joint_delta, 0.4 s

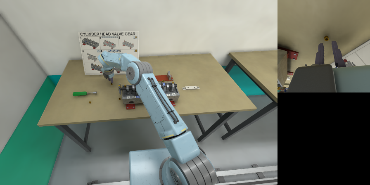R joints -19 68 26 48 -49 81 -114, 675 329 43, 0 -1 -100, 75 66 0, 20. Torso joints 490. Base. Camera 17 178 673, 64 -5 -76, -8 -100 0

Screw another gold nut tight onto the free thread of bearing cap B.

R500501500501501496504500 B500500500
